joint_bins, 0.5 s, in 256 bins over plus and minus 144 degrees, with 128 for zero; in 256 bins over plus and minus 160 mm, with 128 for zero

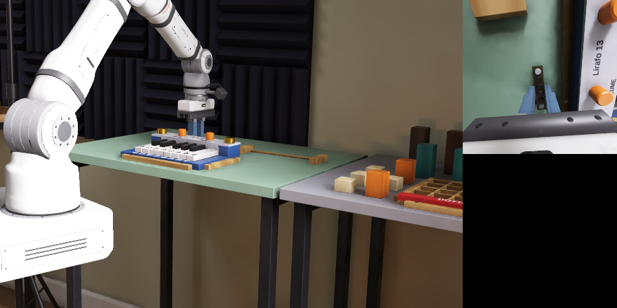R joints -21 37 88 0 55 96, 617 208 795, -1 -1 -100, -97 -26 1, 17. Torso joints 337. Base. Camera -552 -1255 1119, 65 73 -18, 75 -66 3

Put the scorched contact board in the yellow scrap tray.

128 127 127 128 130 128 27 128 128 128 128
